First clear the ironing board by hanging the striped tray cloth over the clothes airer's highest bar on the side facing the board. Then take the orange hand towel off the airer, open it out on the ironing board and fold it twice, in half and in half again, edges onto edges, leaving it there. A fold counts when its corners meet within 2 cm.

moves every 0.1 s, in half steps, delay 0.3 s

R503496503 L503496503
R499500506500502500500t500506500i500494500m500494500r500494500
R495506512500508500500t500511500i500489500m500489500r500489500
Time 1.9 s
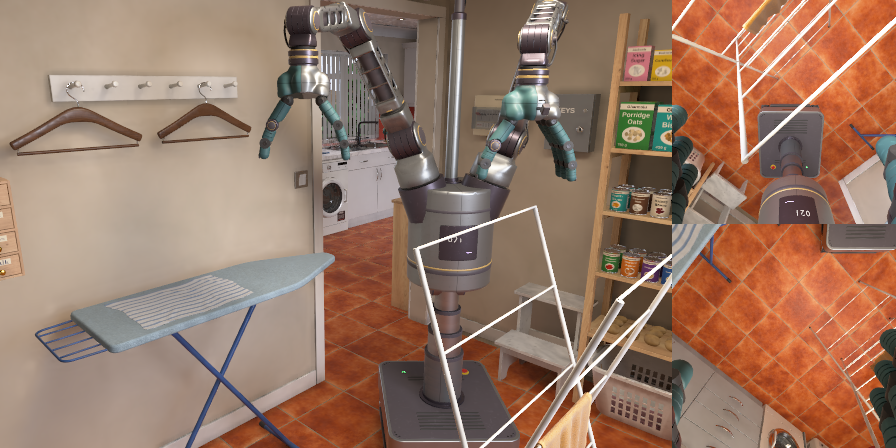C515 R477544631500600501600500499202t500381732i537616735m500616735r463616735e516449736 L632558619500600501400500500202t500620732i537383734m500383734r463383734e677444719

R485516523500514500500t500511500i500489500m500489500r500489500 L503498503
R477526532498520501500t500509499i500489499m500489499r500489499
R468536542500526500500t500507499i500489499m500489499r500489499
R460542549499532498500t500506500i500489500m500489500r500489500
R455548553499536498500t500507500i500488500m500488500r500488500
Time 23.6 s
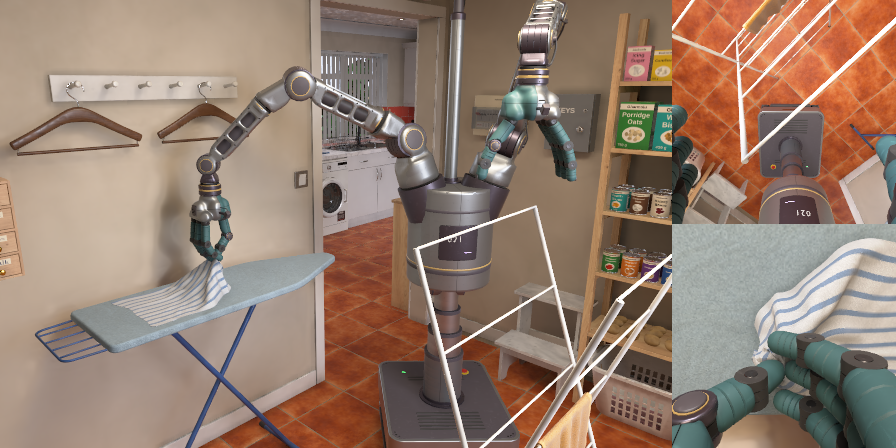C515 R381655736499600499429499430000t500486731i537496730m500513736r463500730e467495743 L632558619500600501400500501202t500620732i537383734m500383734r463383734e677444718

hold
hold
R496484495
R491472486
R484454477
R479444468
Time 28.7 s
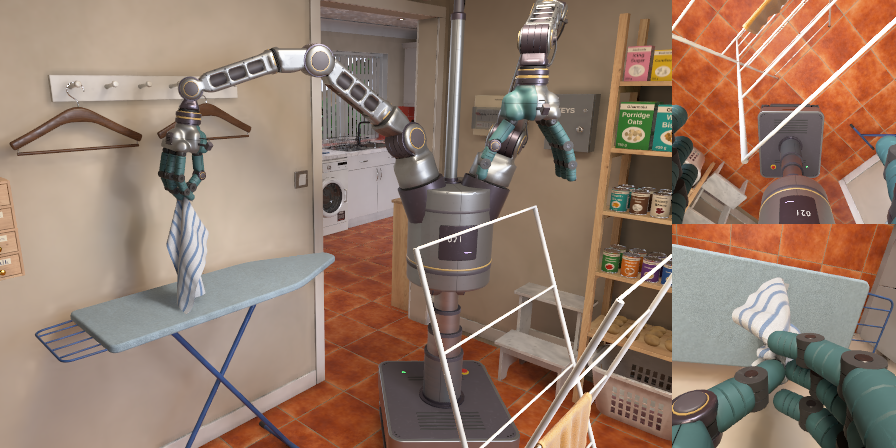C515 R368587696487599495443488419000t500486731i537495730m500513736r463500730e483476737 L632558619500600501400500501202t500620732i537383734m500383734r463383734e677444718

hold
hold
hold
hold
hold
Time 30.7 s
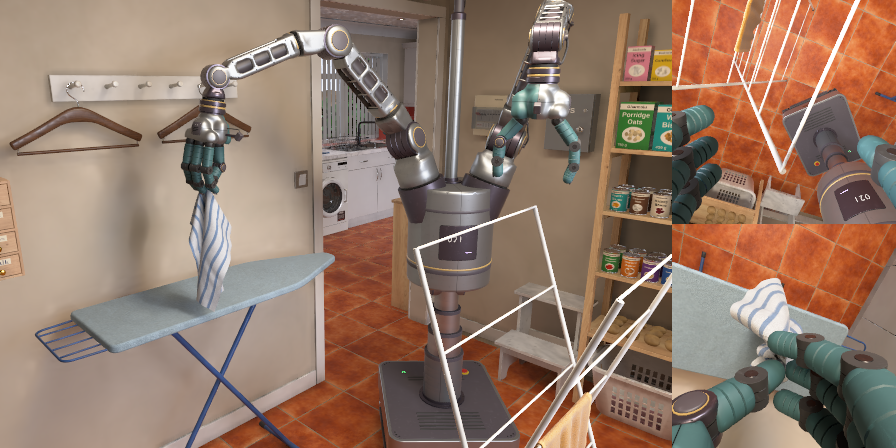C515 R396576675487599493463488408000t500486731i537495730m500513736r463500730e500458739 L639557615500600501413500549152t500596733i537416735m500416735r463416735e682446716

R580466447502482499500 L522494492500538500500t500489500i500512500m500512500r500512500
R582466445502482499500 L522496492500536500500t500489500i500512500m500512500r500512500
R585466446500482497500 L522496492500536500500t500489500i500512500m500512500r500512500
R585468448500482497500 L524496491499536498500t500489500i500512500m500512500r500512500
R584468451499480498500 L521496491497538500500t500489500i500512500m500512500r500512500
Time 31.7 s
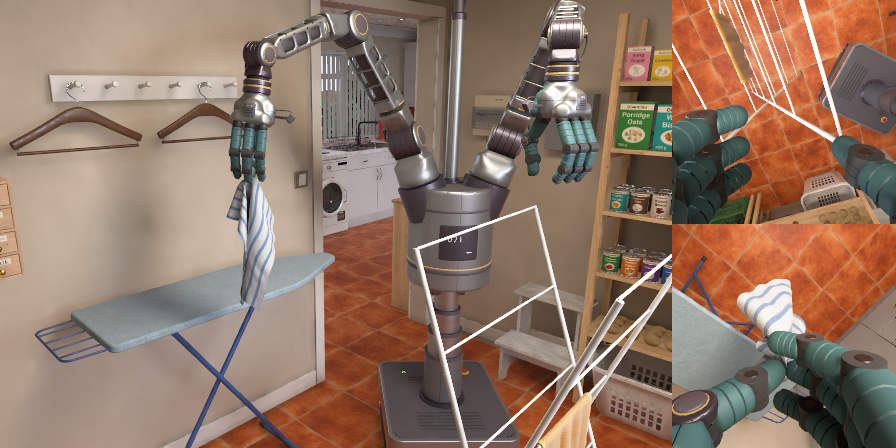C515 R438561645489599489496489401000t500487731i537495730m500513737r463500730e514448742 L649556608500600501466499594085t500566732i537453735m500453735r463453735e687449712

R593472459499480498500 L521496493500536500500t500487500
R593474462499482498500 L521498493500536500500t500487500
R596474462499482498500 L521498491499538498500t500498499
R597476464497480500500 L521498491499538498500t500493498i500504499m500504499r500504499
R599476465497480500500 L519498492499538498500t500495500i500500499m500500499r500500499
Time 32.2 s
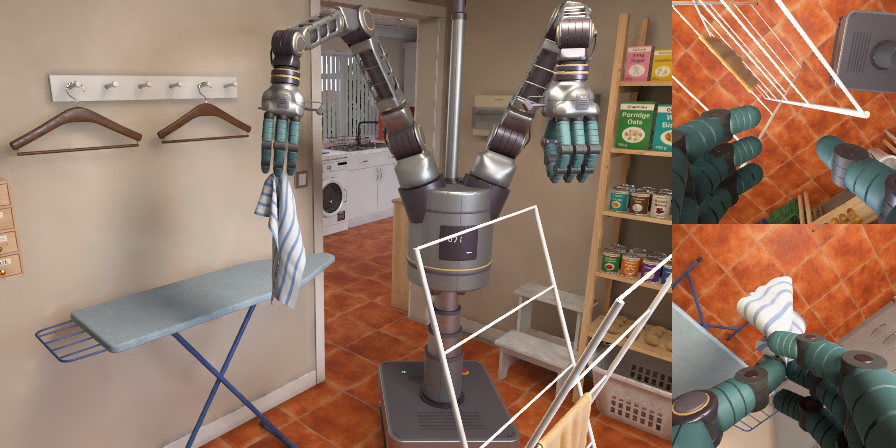C515 R459556635490599487512488401000t500487731i537495730m500513737r463500730e518446744 L653555606501600500496500600058t500549732i537463735m500463735r463463735e690450711

R601476469496482498500 L521498493499536498500t500494499i500502499m500502499r500502499
R604476469496480498500 L522498492499536498500t500491498i500504499m500504499r500504499
R604478472497480500500 L522500492499538498500t500500501i500499501m500499501r500499501
R606478472499480498500 L519500492500538500500t500501501i500497501m500497501r500497501
R606478472497480497500 L519500492499538498500
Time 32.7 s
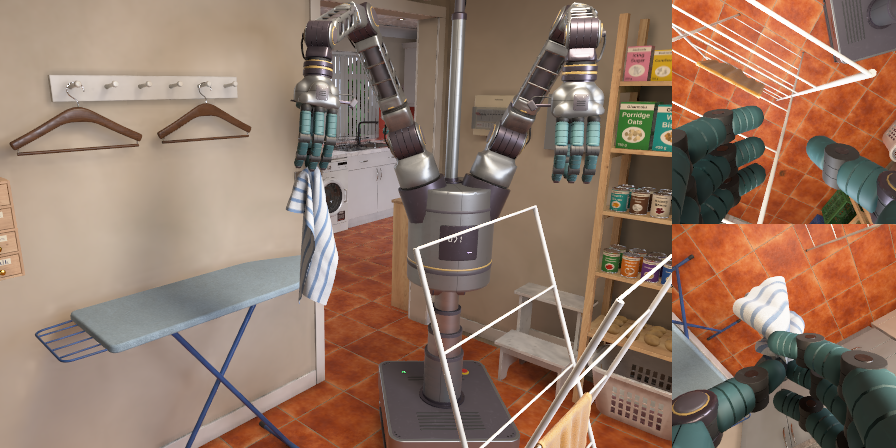C515 R484550624492598484528487405000t500487731i537495730m500514737r463500730e522444745 L658556603501600500531500595045t500539731i537466734m500466734r463466734e692452709

R608480473496480498500 L521500491499538498500
R607482476496480498500 L519498492499538498500
R607480476496480498500 L521498493500536497500
R606480475496480498500m500482493 L521500493500536497500
R606480472496480498500 L519500492499538498500
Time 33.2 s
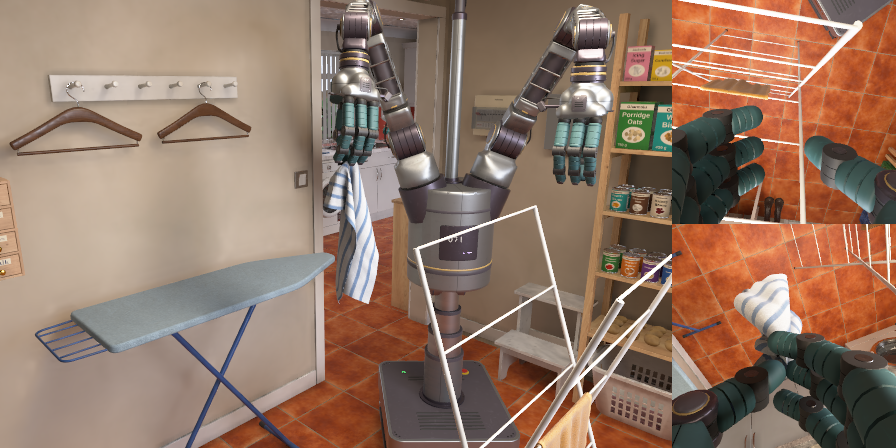C515 R514545615495598480546484413000t500487731i537495730m500514737r463500730e527442744 L663556599501600499566500575045t500538732i537465735m500465735r463465735e696455707

R605480473496480498500 L521500491499538498500
R606480472496482498500 L519498492499538498500
R604482469496484498500 L518500493499536498500
R602486463496484498500 L519504492499536498500
R591488456497488500500 L519508492500534497500e514518483
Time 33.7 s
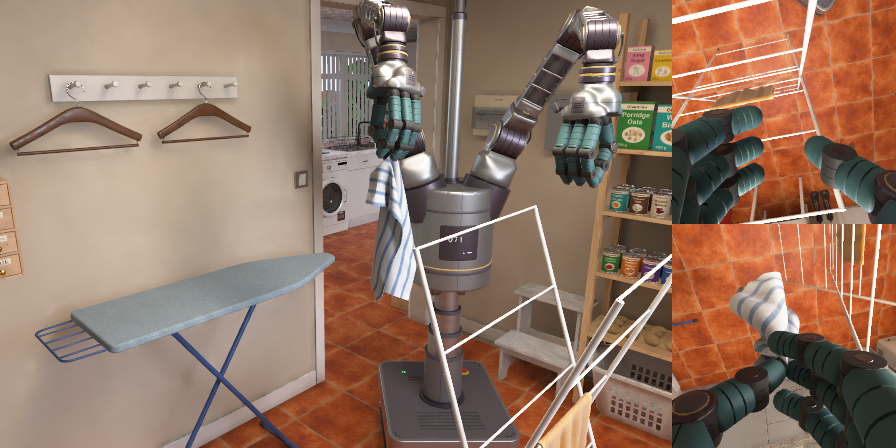C515 R542541607499597477561482423000t500487731i537495730m500514737r463500730e531442738 L668557597502600498588499548045t500538732i537464735m500464735r463464735e699457705

R583492453497490500500 L519508492500532497500
R579494448 L516510492499532498500
R572498446496496498500 L518510493497530497500
R569498443 L515512496499530496500
R566500438 L515512496499530496500
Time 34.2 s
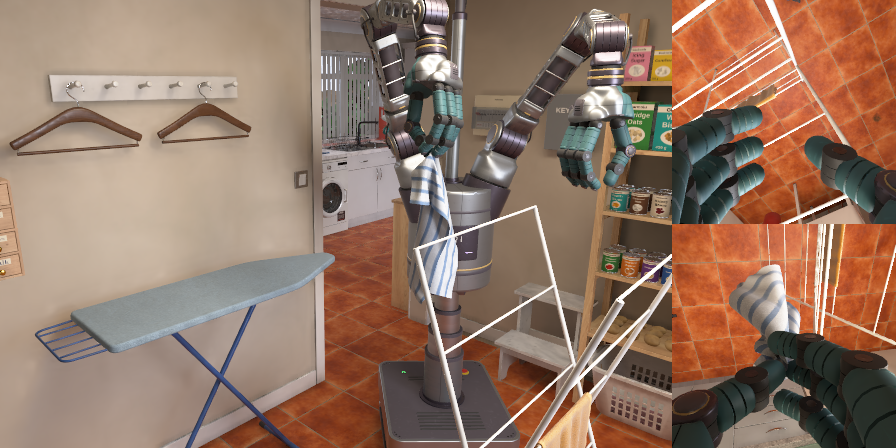C515 R564538597501597476569482430000t500487731i537495730m500514737r463500730e537444728 L672559594503600498598498520045t500538732i537464735m500464735r463464735e702459704

R564506437 L513514494499528496500
R564512437 L512514495499526498500
R563516441 L507512496499526498500
R559518443 L507510499500526497500
R556522446 L504508502500524497500
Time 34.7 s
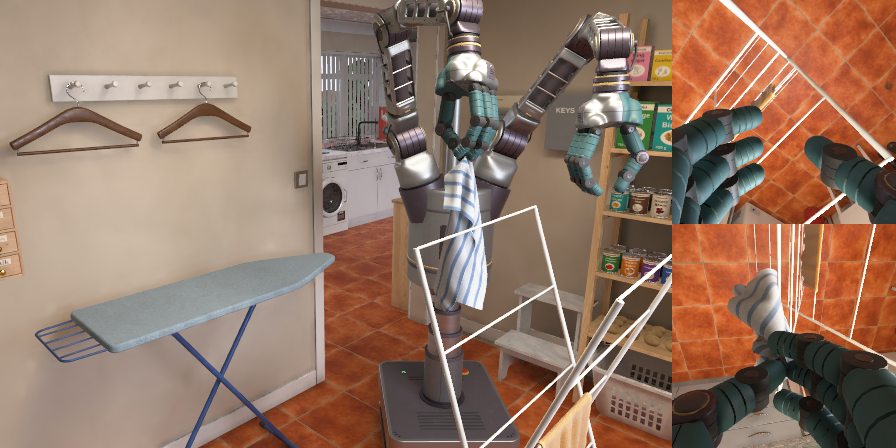C515 R583539581502597476570481431000t500487731i537495730m500514737r463500730e547451710 L677563592505600496600495492045t500538732i537464735m500464735r463464735e704461703

R552526447 L501508502500522497500
R550534448 L500508503499522498500
R550538451 L497510503500522497500
R546544455 L498508504500520497500
R541548458 L498508504500520497500
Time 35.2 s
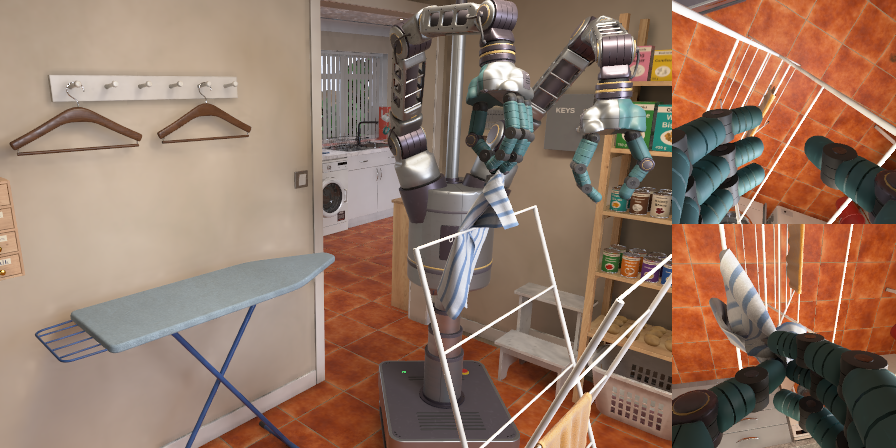C515 R598545565501597476570482431000t500487731i537495730m500514737r463500730e560462693 L679567591505600495595493469045t500538732i537464735m500464735r463464735e706462702

R535554464 L498506504499518498500
R531556469 L498504504499516498500
R527558473493500498500 L497504503500516497500
R522560477 L497504503500514497500
R516564482 L497504503502514499500
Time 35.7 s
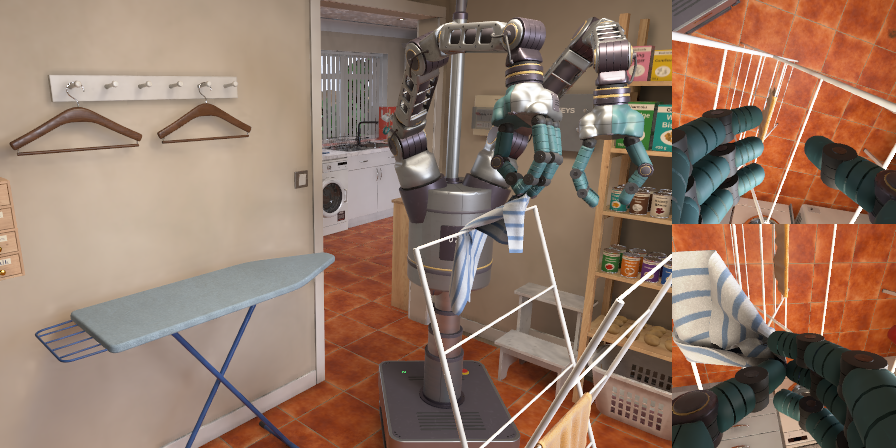C515 R611558553502597476570482431000t500487731i537495730m500514737r463500730e571475680 L679570591506600494587491452045t500538732i537464735m500464735r463464735e707462702

R513566484 L497502503500512500500
R510568490 L498502504499512498500
R503566495 L498502504499510498500
R498560501500498500500 L497500505502508499500
R494552505 L497500503502508499500
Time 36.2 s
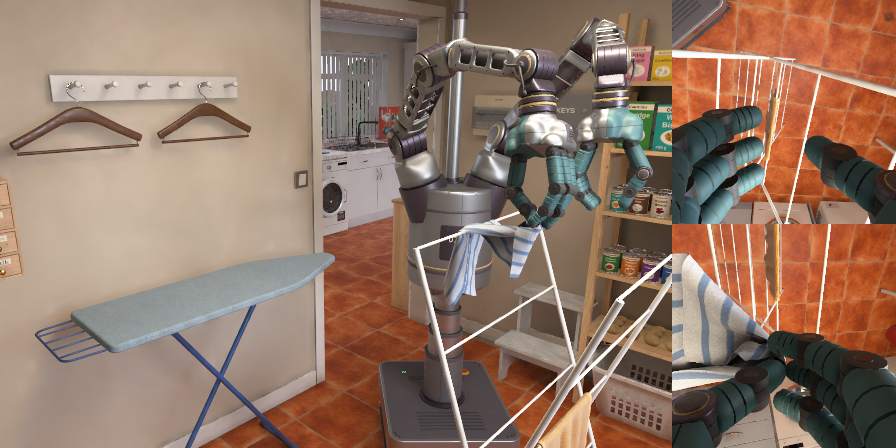C515 R617575546502596474570480431000t500487731i537495730m500514737r463500730e575483674 L679572590507600493580491440045t500538732i537464735m500464735r463464735e708463702

R492552506502500499500 L497502503500508500500
R488552510503500500500 L498502504499506498500
R487550513504500499500 L498500504499504498500
R487548516504500499500 L497498503500504500500
R484548516506500501500 L497498503500506500500
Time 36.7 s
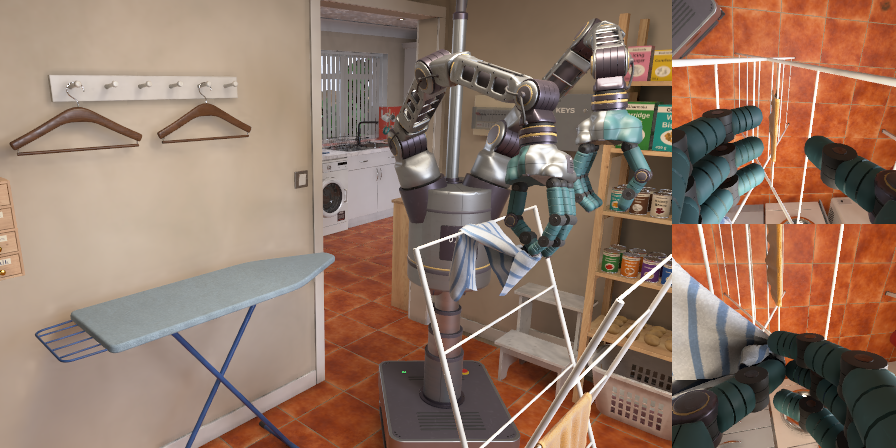C515 R618593546502597475570481431000t500487731i537495730m500514737r463500730e575489671 L679574591507599493574490433045t500538732i537464735m500464735r463464735e709463702

R484548516506500501500 L497500503500506500500
R485542513506500501500
R488530510 L497498503500502500500
R494512508
L498496504
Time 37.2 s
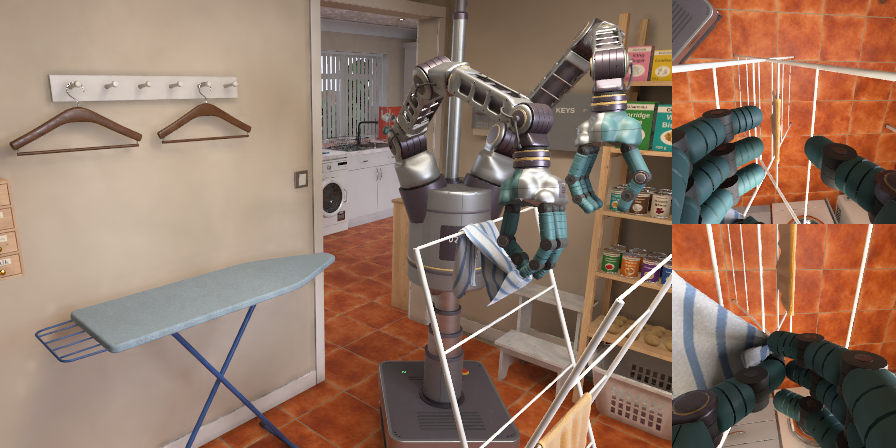C515 R615607549501598480570485430000t500487731i537495730m500514737r463500730e574494668 L679575591507599492571489430045t500538732i537464735m500464735r463464735e709464701

hold
hold
hold
hold
R494498502
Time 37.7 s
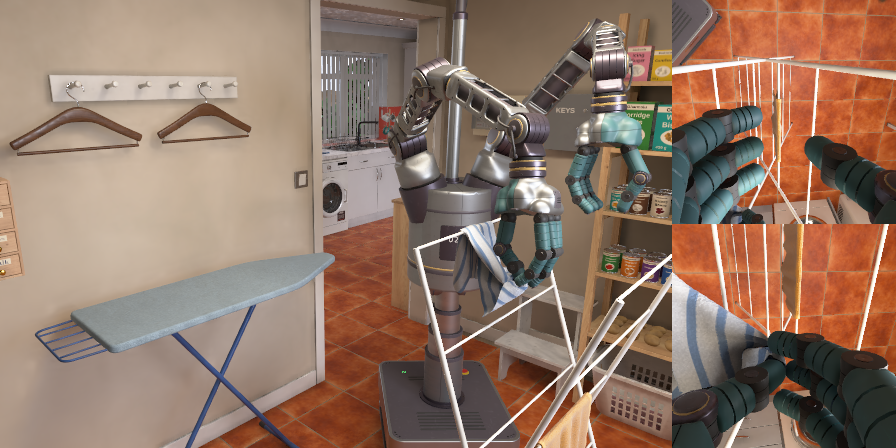C515 R614610550501598481570485430000t500487731i537495730m500514737r463500730e573494668 L679575591507599492570490430045t500538732i537464735m500464735r463464735e709464702

R493498504 L497492505
R493498504
L495494504
hold
hold
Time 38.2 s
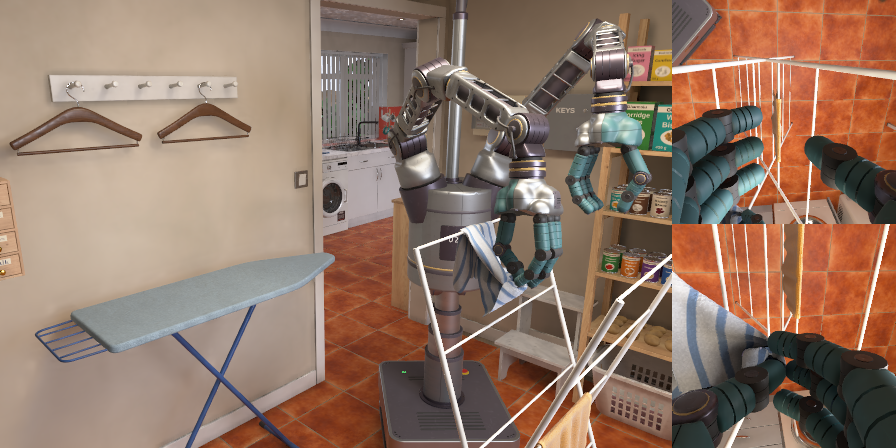C515 R613611550501598481570485430000t500487731i537495730m500514737r463500730e573494668 L678574591507599492570490430045t500538732i537464735m500464735r463464735e709463702

hold
hold
hold
hold
hold
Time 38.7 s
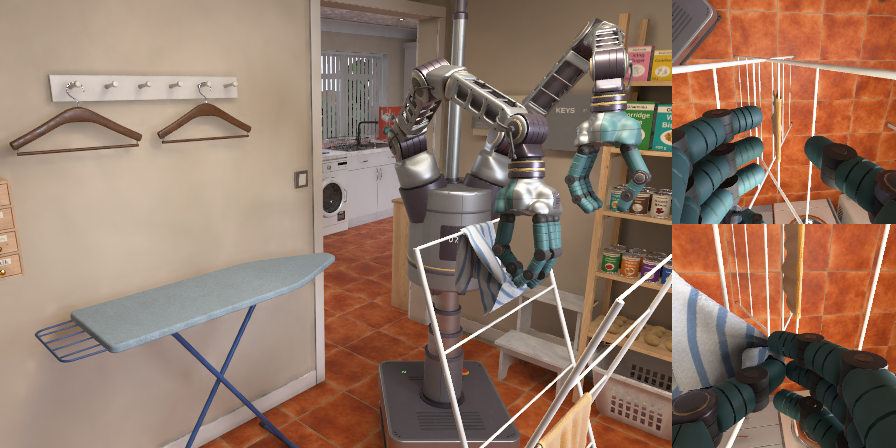C515 R613611550501598481570485430000t500487731i537495730m500514737r463500730e573494668 L678574591507599492570490430045t500538732i537464735m500464735r463464735e709464702

hold
hold
hold
hold
hold
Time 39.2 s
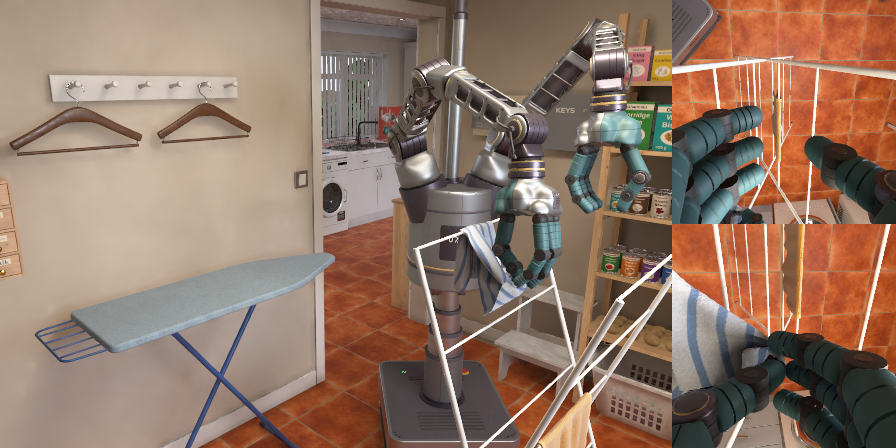C515 R613611550501598481570485430000t500487731i537495730m500514737r463500730e573494668 L678574591507599492570490430045t500538732i537464735m500464735r463464735e709464702

hold
R497498503t500514493i500502501m500484494r500502501
R495502504t500501497i500515503m500497496r500514503
R497504505t500482500i500533504m500513497r500524503
R497502505t500477501i500537503m500517498r500530503
R497500505t500475502m500518500r500524502
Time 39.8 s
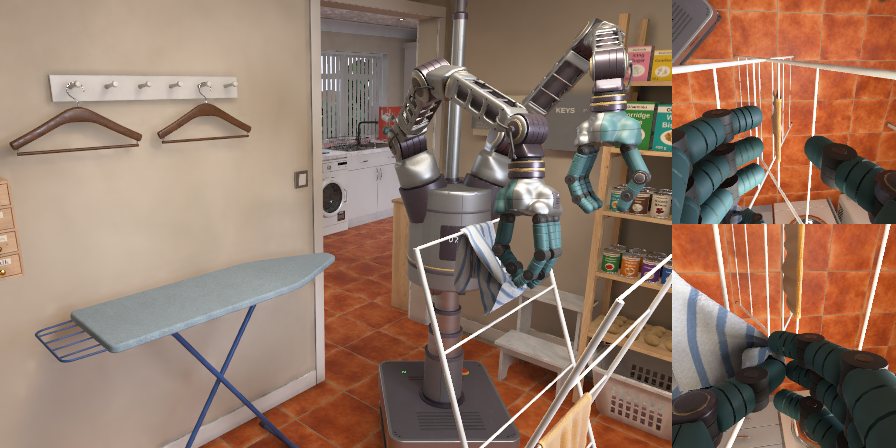C515 R613611550501598481570485430000t500487731i537500732m500514736r463504732e573494668 L678574591507599492570490430045t500538732i537464735m500464735r463464735e709464702

R495500504t500485501i500514500m500515501r500516501
R495502504i500505500
hold
R498486504 L498500504
R501470502 L498502504
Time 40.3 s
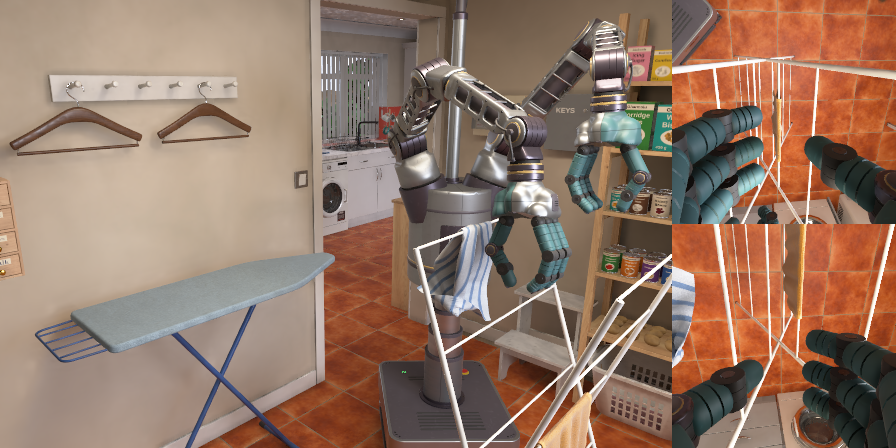C515 R612612550501598481570485430046t500461732i537537734m500535735r463536735e572494668 L678574591507599492570490430045t500538732i537464735m500464735r463464735e709464702

R505450496 L498506504
R508440494 L498508504
R508434494 L497514503
R506432495 L497516503
R502432496500502500500 L494522502
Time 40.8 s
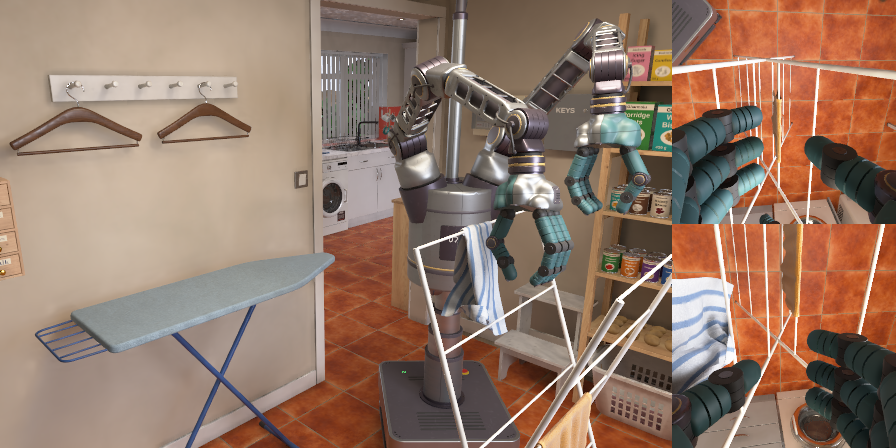C515 R613606549501598480570485430050t500459732i537537734m500538735r463538735e573493669 L678576591507599492570490430045t500538732i537464735m500464735r463464735e709464701

R495428497499502498500 L494530502
R489418499499504498500 L488550502
R480406501496506498500 L484568500
R471398503495506497500 L480586498
R460396507495508497500 L479598497e499548452
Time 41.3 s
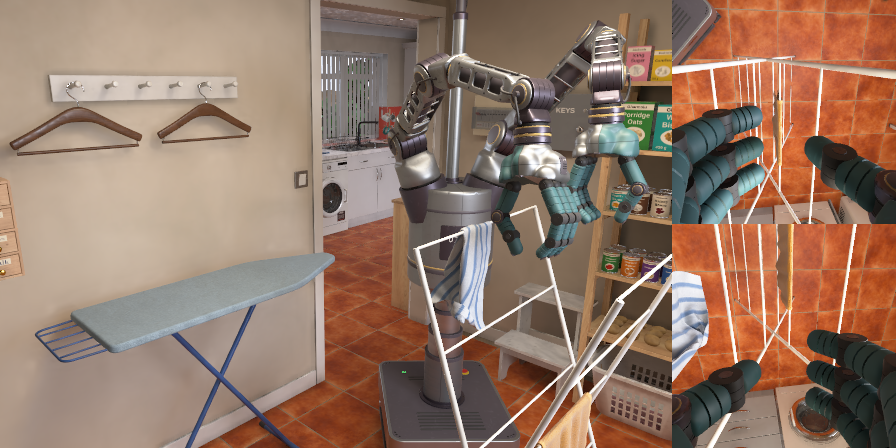C515 R613586547502598480569484429050t500459732i537537734m500538735r463538735e575489671 L677585591507599493570490430045t500538732i537464735m500464735r463464735e709466699

R443402519495512494500 L478604495
R429416533495516488500 L475604492
R413442548497518484500 L474592490
R403464562498518481500 L473580489
R400484567498518478500 L477568488
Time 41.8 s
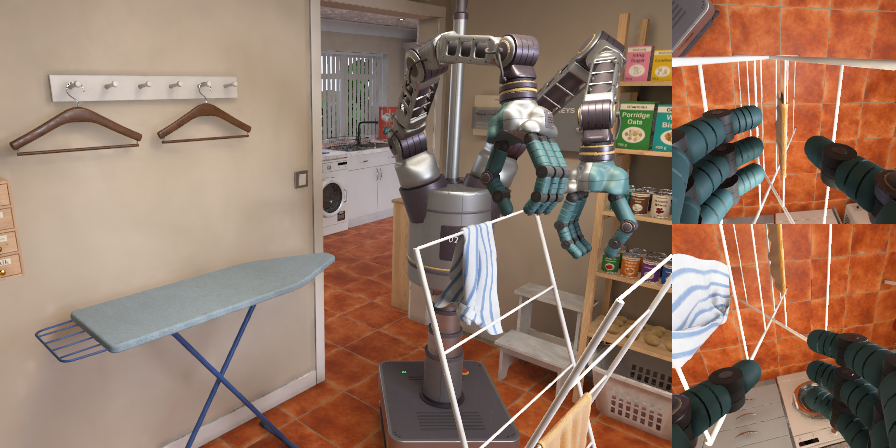C515 R602562550504597474561477424050t500459732i537537734m500538735r463538735e565475681 L673611589508600494570490430045t500538732i537464735m500464735r463464735e708477688

R399492570499518477500 L480562488
R401500571502520477500 L482556484
R402502570504520476500 L484556484
R405506570502520475500 L484556487
R405510570502520475500 L484552487
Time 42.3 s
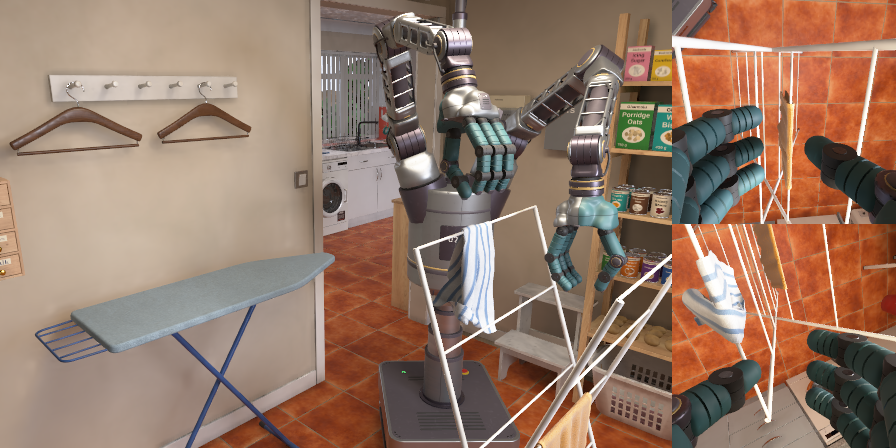C515 R578557566517593468542464417050t500459732i537537734m500538735r463538735e541458703 L667630585508599493570490430045t500538732i537464735m500464735r463464735e704487678

R404514572502522475500 L486546486
R404516572501522473500 L487544487
R406522572501524470500 L490542488
R408526571501524470500 L491540489
R411530568501524470500 L493536488
